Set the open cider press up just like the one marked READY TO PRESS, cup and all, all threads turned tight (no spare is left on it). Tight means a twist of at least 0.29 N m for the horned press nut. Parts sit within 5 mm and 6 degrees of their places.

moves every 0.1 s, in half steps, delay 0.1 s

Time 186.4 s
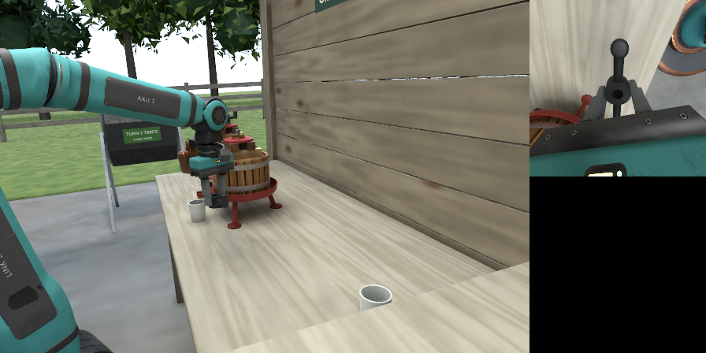C515 R464572481500600500430500428038

R515396612
R514396614500498500500
R514398614
R516398615500498500500
R516400615
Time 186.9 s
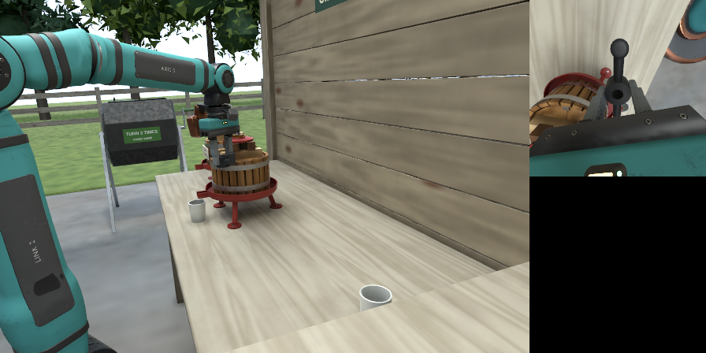C515 R468551506500600500432500427038

R518400615500498500500
R518402617
R517408621502498500500
R516418625502498500500
R519446623
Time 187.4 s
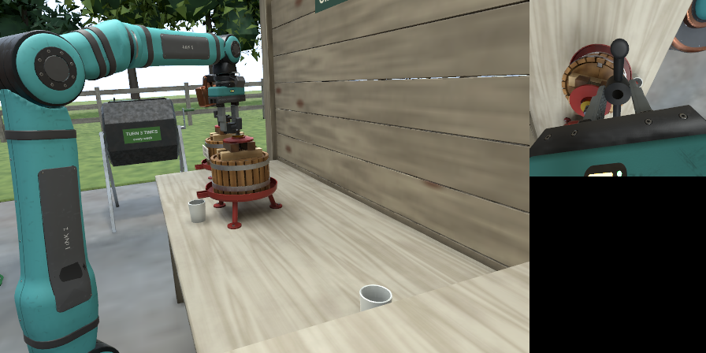C515 R472531531500600500433500426038

R520476617
R515504590
R510516559
R504512525
hold
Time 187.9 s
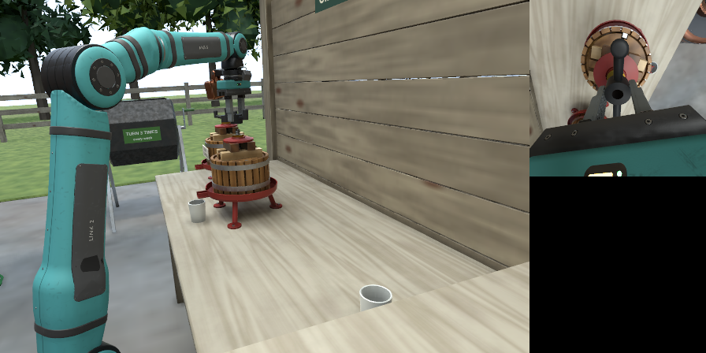C515 R475531550500600500433500426038

hold
R500496498
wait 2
R498500498
R498506498
R498512498
R501516496
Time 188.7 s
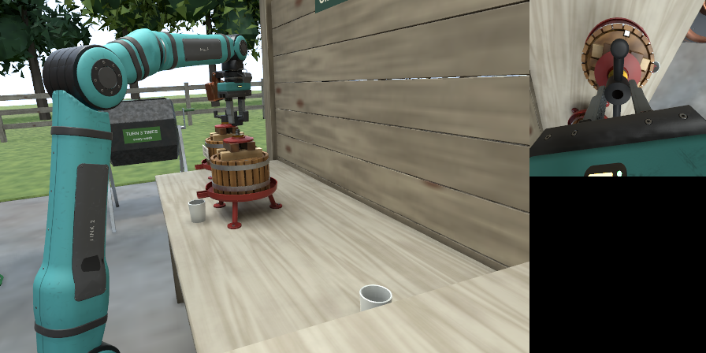C515 R475532550500600500433500426038

R499516496
R501514496500504500500
R500506498500534500500
R500500498500568500500
R500498498500600500500
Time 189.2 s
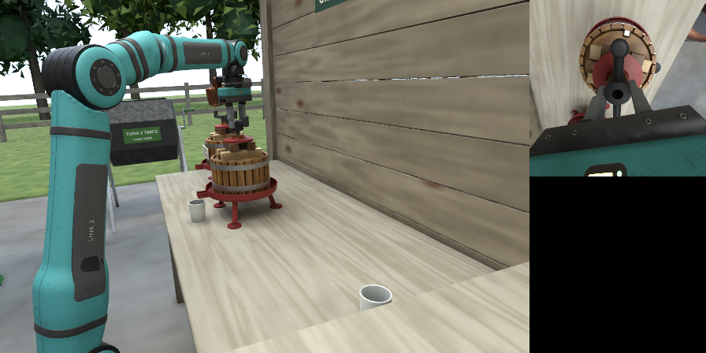C515 R475536550500600500426500433038

R500498498500618500500
R500498498500626500500
R500498498500628500500
R500498498500628500500
R500498498500630500500
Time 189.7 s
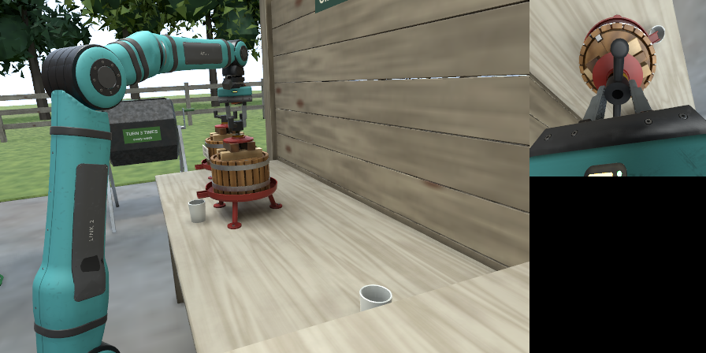C515 R476536550500600500401500515038

R500498498500630500500
R500496498500630500500
R501496496500628500500
R501496496500628500500
R501496496500628500500
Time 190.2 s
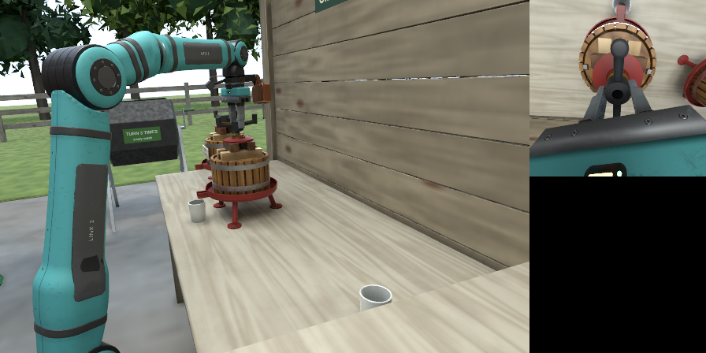C515 R476536550500600500456500590038

R501496496500630500500
R501496496500630500500
R501496496500628500500
R501496496500620500500
R501494496500606500500
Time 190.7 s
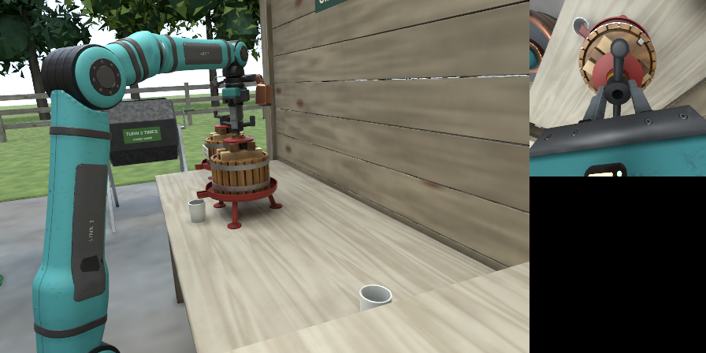C515 R476536550500600500548500588038

R501494496500572500500
hold
hold
R500494498500502500500
hold
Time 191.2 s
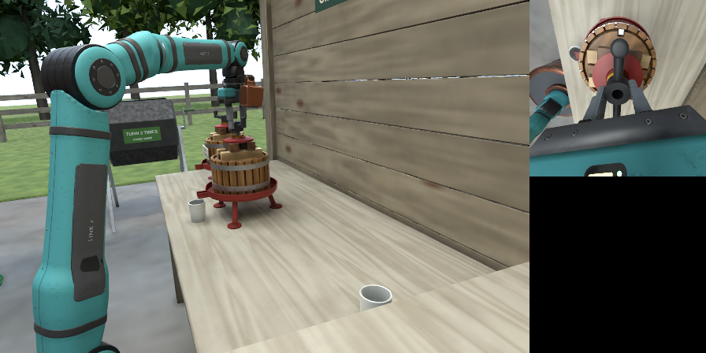C515 R476536550500600500579500562038

hold
hold
R501496496500500500516
hold
hold
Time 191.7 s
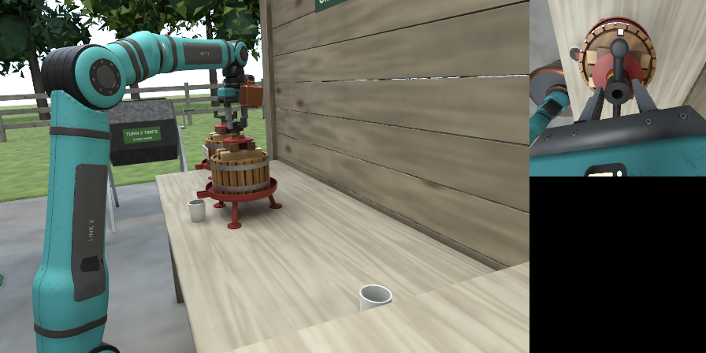C515 R476536550500600500579500561054

hold
R498486498
R498466500
R486452498
R469452492
R448466485
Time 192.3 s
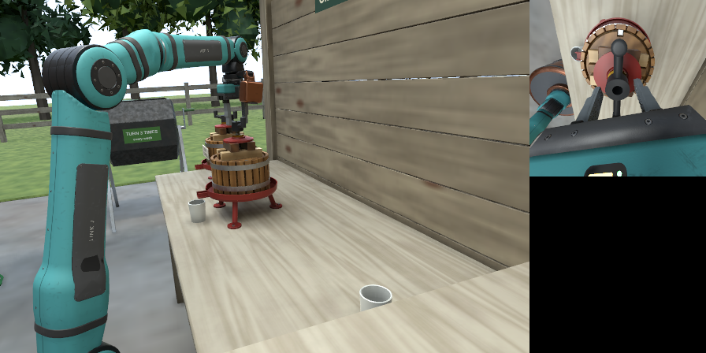C515 R475531550500600500579500561054

R431482480
R436494481
R457500488
hold
hold
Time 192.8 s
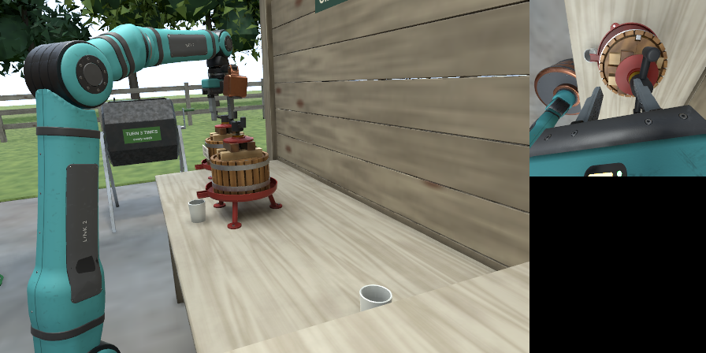C515 R463528547500600500579500561054

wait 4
R501496496
hold
hold
R499498496500500500460
R499498496500500500460
R499498496500500500460
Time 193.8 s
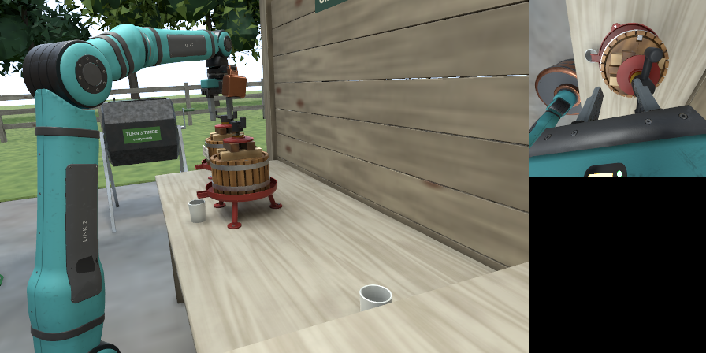C515 R463528547500600500579500561033

R501496496500500500477
hold
hold
R499504506500492500500
R498516522500478500500
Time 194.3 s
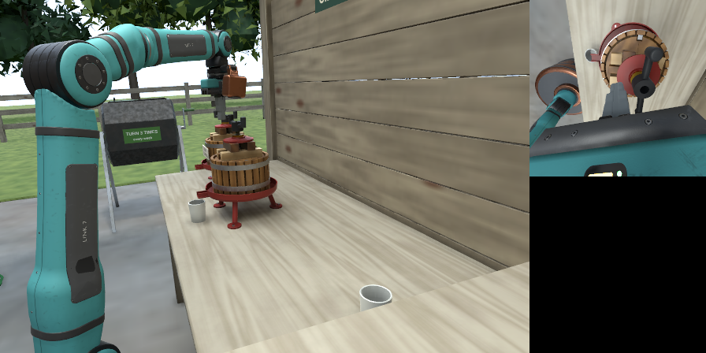C515 R463528547500600500579500561000

R503528543500466500500
R513534563502460500500
R536526571502458500500
R565516568500458500500
R589504546500458498500
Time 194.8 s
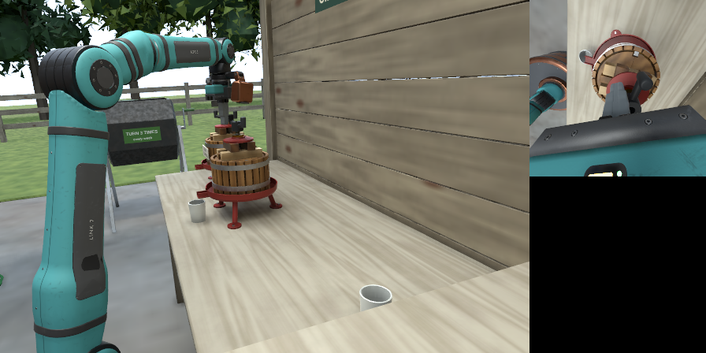C515 R468534560500600500558500581000

R605500513500458498500
R603498468502458498500
R590498437502458500500
R556498404502458500500
R517494383500458498500
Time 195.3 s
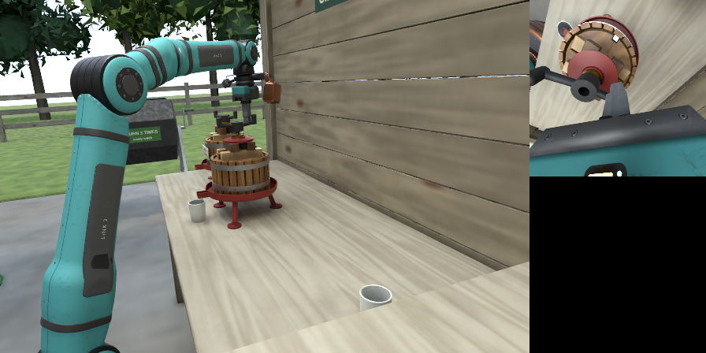C515 R487535557500600500533500594000

R473496388500458498500
R442496402498458498500
R410498435500458500500
R388500476500456500500
R391500517500456500500
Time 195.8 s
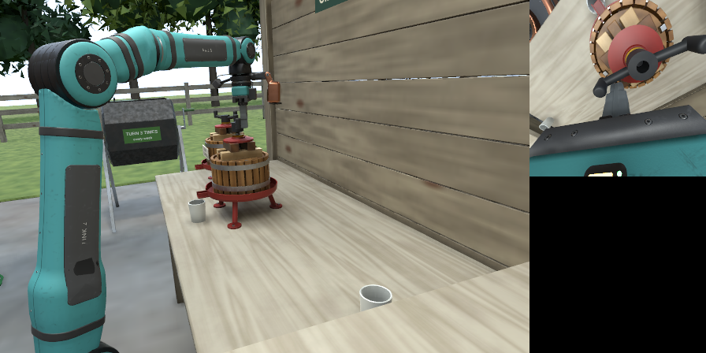C515 R478535537501600500503500600000

R405500556498458502500
R436500586498458502500
R471500605500458502500
R508500605502458500500
R548500596502458500500
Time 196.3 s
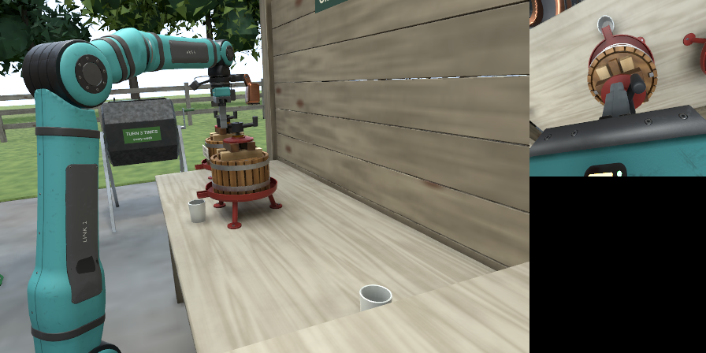C515 R463535552500600499471501596000

R588500566500458500500
R608500531500458500500
R610498487502458500500
R599498444502458500500
R573496411502458500500
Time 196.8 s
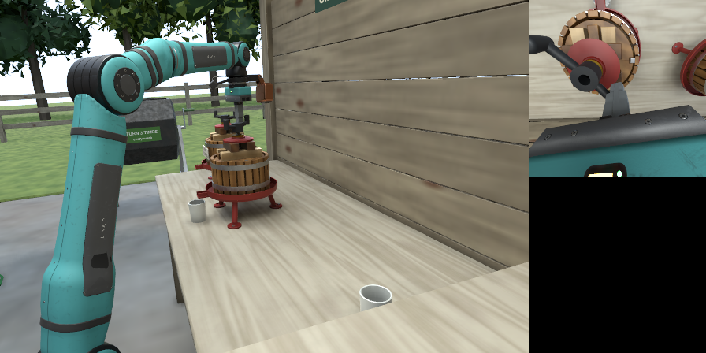C515 R481536561500600499443500582000

R543496394500458498500
R499498390500458498500
R451496396500458498500
R423496417500458498500
R399498452500456500500
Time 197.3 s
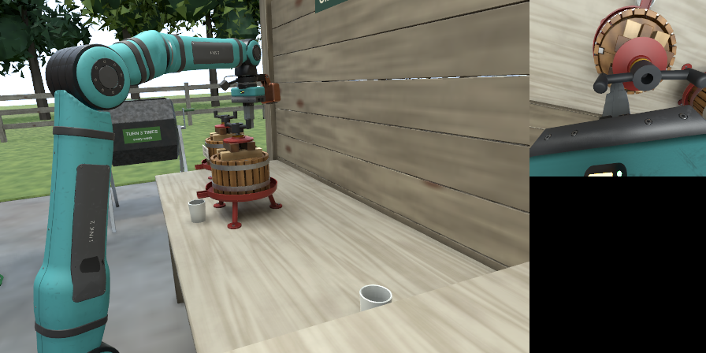C515 R484536541500600501421500561000

R389500499498456500500
R396500538498458500500
R417500567498458502500
R447498592502458502500
R495502609500458502500
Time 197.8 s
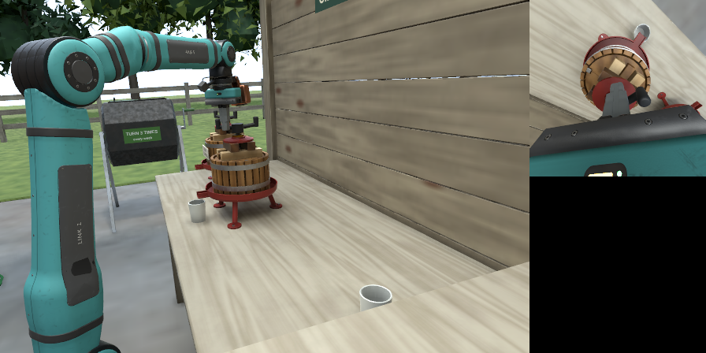C515 R463536545501600500406501533000

R536502606500458502500
R573500582500458500500
R599498548502458500500
R610498507502458500500
R605498472502456500500
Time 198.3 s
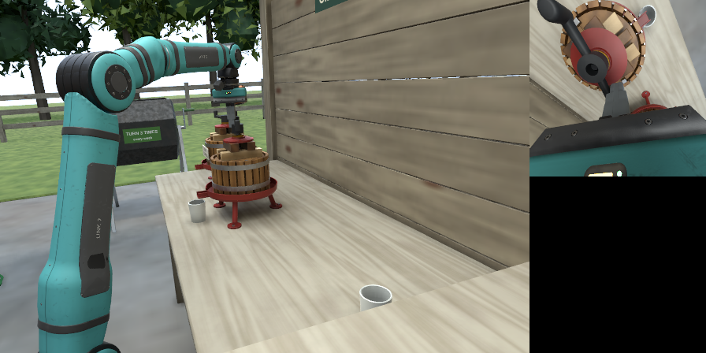C515 R475537562500600500400500503000

R586502436500456500500
R555496398500458498500
R517494383500458498500
R473496388500458500500
R435498409500458500500
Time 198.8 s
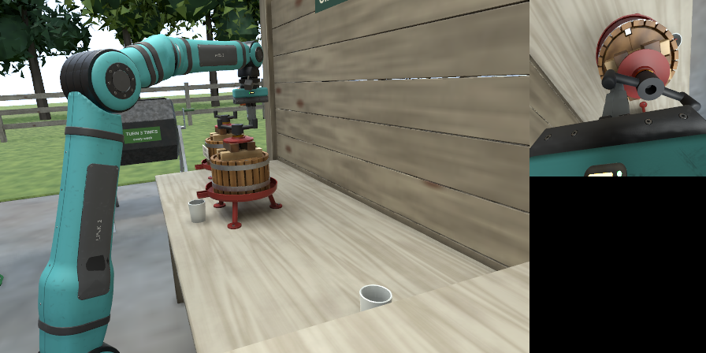C515 R487537544500600500405500468000

R405498439500458500500
R395500473500458500500
R392498511500456500500
R408500559500458500500
R437500592498458502500
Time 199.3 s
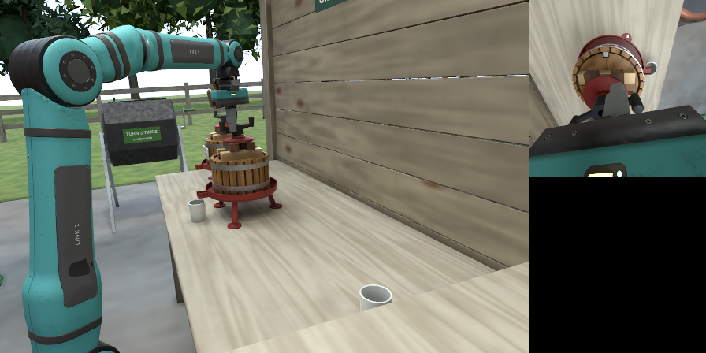C515 R468537539501600500418501443000

R475500605500458502500
R515502608500458502500
R555500591502458500500
R583498568502458500500
R602500532500458500500
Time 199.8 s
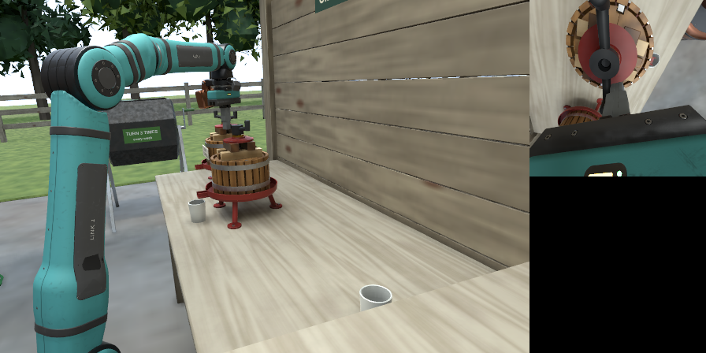C515 R470538562500600500442500418000

R610498485500458500500
R596496450500458500500
R564496428500458498500
R531496428500458498500
R506498442500458498500
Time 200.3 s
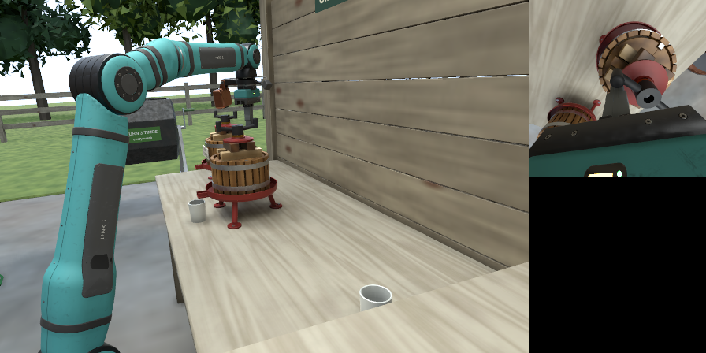C515 R487538555500600500468500405000

R496488465500466500500
R494470487500478500500
R484456497
R463454502
R445468498
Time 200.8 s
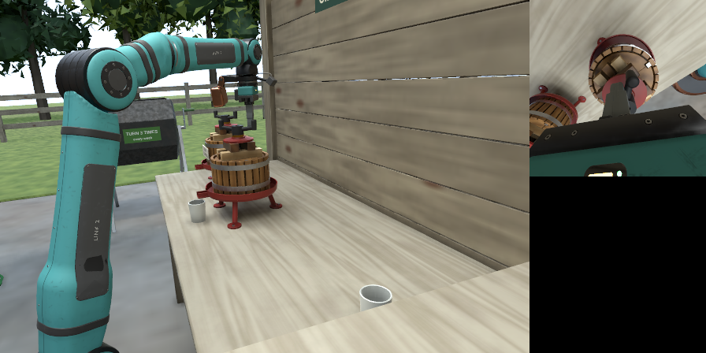C515 R485533550500600500486500401000

R436482495
R446494493
R468500494
hold
hold
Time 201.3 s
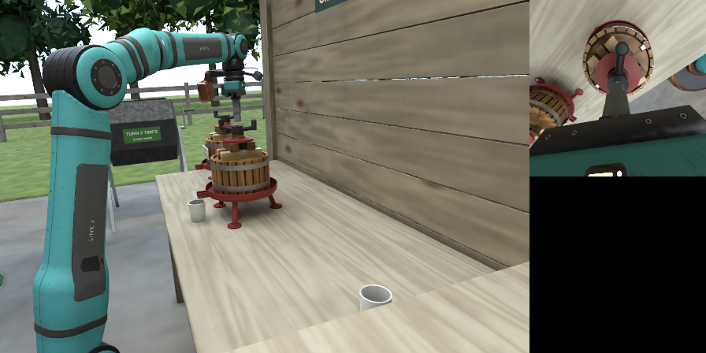C515 R476531550500600500486500401000

hold
R498496498500500500540
R498496498500500500540
R498498498500500500540
R500498498500500500526
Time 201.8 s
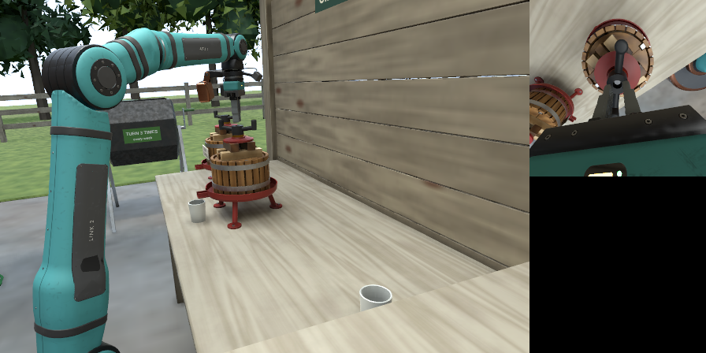C515 R475531550500600500486500401040

hold
hold
R499500496500502500500
R499514496500506500500
R499530496500512500500
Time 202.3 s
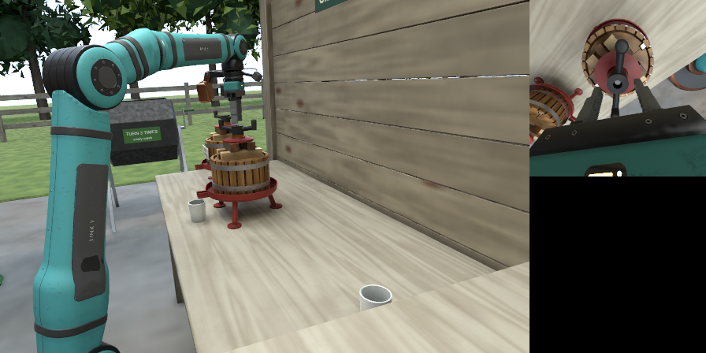C515 R475532550500600500485500401055

R500542498
R500542498
R500528498
hold
hold
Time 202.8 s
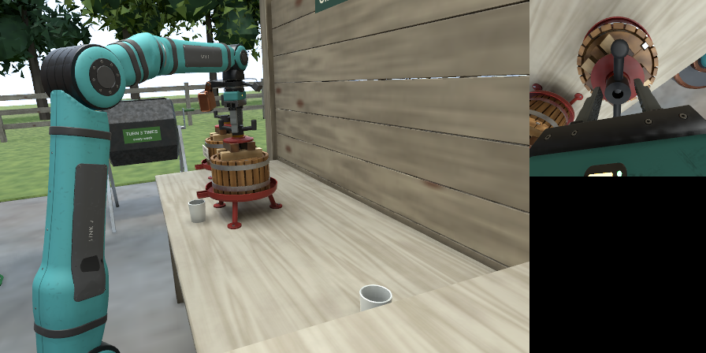C515 R476539550500600500481500402055

hold
R498498498500500500460
R498498498500500500460
R499498496500500500460
R501496496502500500462
R501496496502506500500
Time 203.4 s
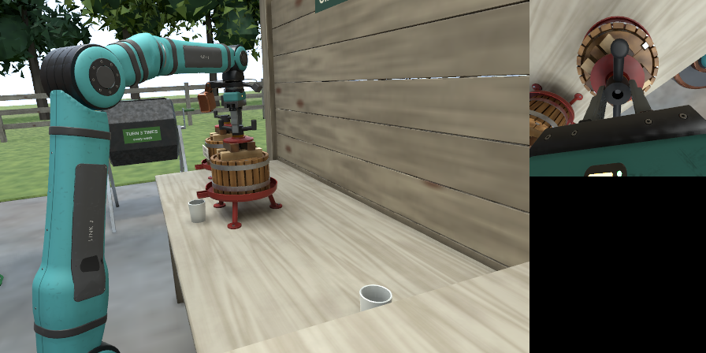C515 R475539550500600500481500402038

R501496496500532500500
R501496496502564500500
R501496496502594500500
R501496496502610500500
R501496496502618500500
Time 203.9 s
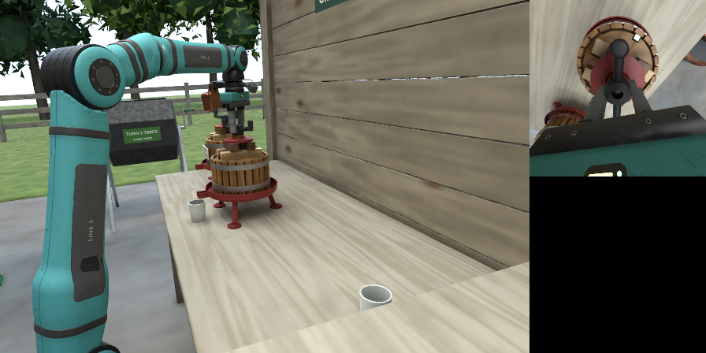C515 R475540550500600500438500421038

R501496496502622500500
R501496496500622500500
R501496496500622500500
R499496496500616500500
R498496498502606498500
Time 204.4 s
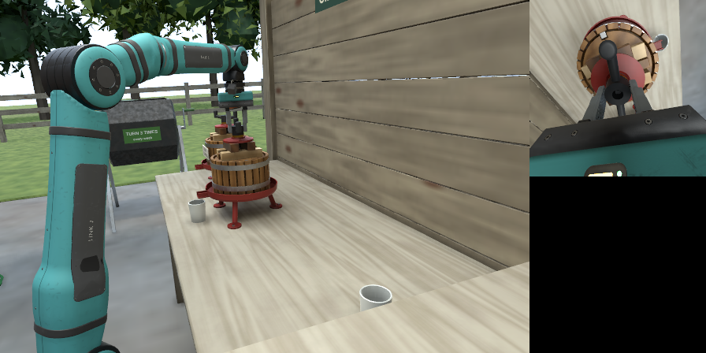C515 R475540550500600500400500496039

R500496498500572498500
hold
R500496498500516500500
hold
hold
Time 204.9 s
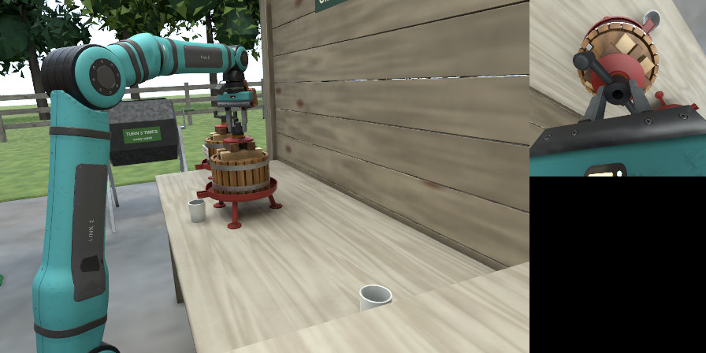C515 R475540550500600500404500527039

hold
R501496496500504498525
hold
hold
R498498498500502500500
R498488498
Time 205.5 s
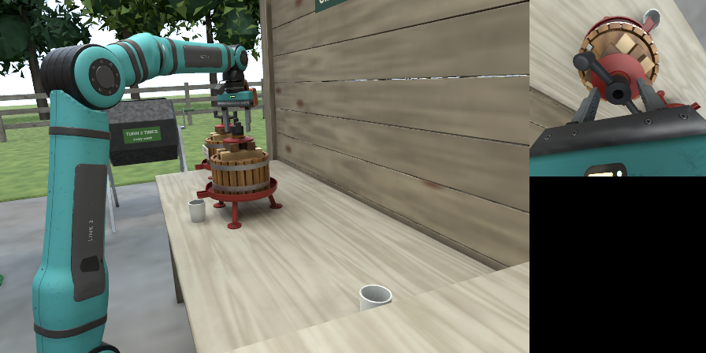C515 R476539550501600500404501528064

R498470498
R493436495
R481398491
R457384480
R426392469
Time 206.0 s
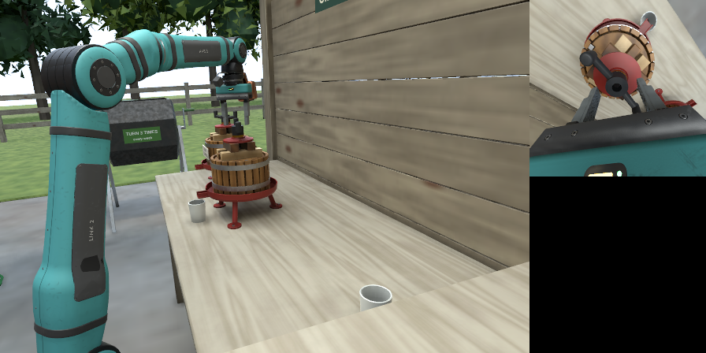C515 R474528550500600500404500528064

R415426465
R424464468
R451490479
hold
R493500495
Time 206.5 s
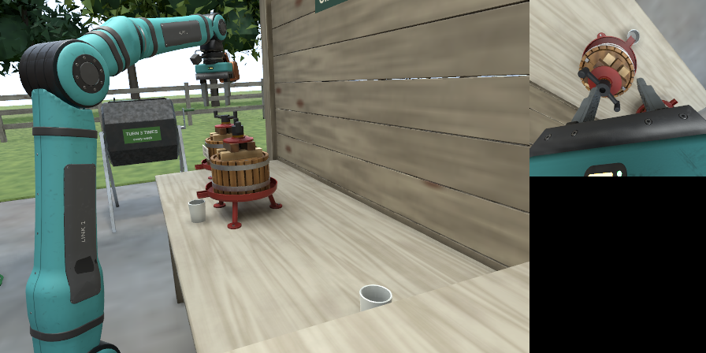C515 R459517544501600500404501528064

hold
hold
hold
hold
hold
